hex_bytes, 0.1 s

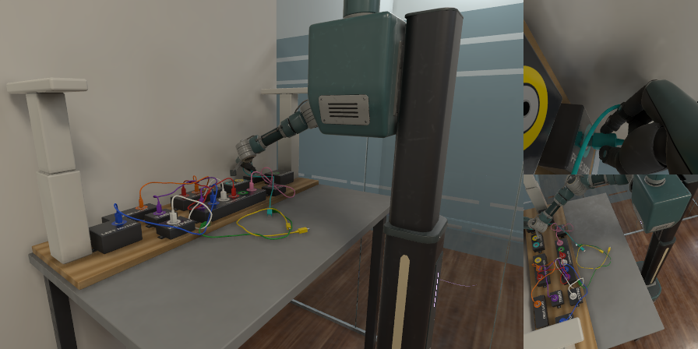R -51 325 1457, 49 64 60, -69 -14 71, 2, tips 10 37 125, 18 61 128, 6 45 63, -10 43 56, -22 41 51. Base. Camera 402, 0 23 97, 100 1 0

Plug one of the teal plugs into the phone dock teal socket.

7EC80380C80388A7EAFFF7FF7F4800800800800800800800800800800800800800800800800
